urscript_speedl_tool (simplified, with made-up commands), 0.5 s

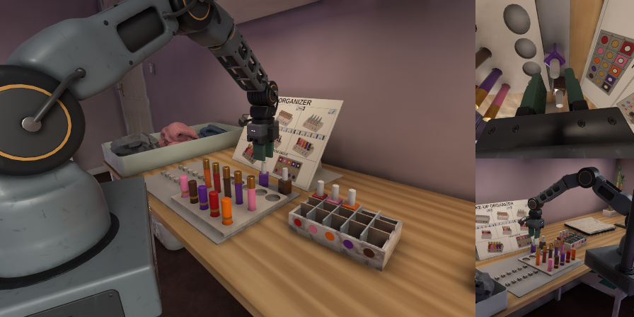R 70 245 727, 0 100 0, 67 0 74, 30. Base. Camera 358, -2 33 94, 100 5 0

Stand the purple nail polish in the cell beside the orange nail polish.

speedl(in_tool([0.001, 0.001, 0.066, 0.00, 0.00, 0.00]), a=5)
rq_move(174)
set_base([0.000, 0.000, 0.000])
